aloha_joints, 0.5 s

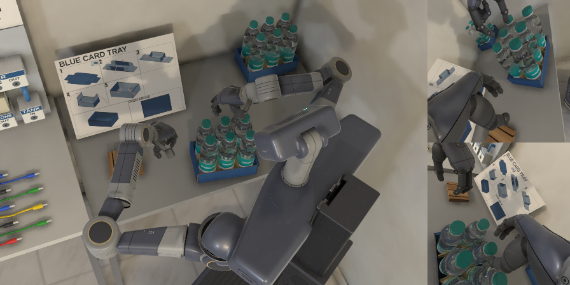R joints 69 86 -63 134 74 -91 54, 374 -202 245, 0 0 -100, 99 11 0, 42, tips 15 18 124, 24 75 125, 7 76 126, -10 41 66, -21 40 59. L joints 31 89 -84 90 106 -63 -30, 461 0 193, 0 0 -100, -8 100 0, 42, tips 15 -18 125, 24 -75 126, 7 -75 126, -10 -40 66, -22 -39 60. Torso joints 537. Base. Camera -149 672 1635, 29 -46 -84, -78 -62 7
[0.541, 1.548, -1.463, 1.572, 1.853, -1.100, -0.520, 0.44, 0.015, -0.018, 0.125, 0.024, -0.075, 0.126, 0.007, -0.075, 0.126, -0.010, -0.040, 0.066, -0.022, -0.039, 0.060, 1.208, 1.497, -1.105, 2.346, 1.298, -1.594, 0.949, 0.44, 0.015, 0.018, 0.124, 0.024, 0.075, 0.125, 0.007, 0.076, 0.126, -0.010, 0.041, 0.066, -0.021, 0.040, 0.059, 0.537, 0.000, 0.000, 0.000]

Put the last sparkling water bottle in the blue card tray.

[0.541, 1.549, -1.462, 1.572, 1.853, -1.102, -0.519, 0.44, 0.015, -0.018, 0.125, 0.024, -0.075, 0.126, 0.007, -0.076, 0.126, -0.010, -0.040, 0.066, -0.021, -0.039, 0.059, 1.158, 1.719, -0.820, 2.179, 1.600, -1.715, 0.936, 1.00, 0.015, -0.012, 0.123, 0.024, 0.105, 0.124, 0.007, 0.106, 0.125, -0.010, 0.041, 0.066, -0.021, 0.039, 0.059, 0.536, 0.000, 0.000, 0.000]
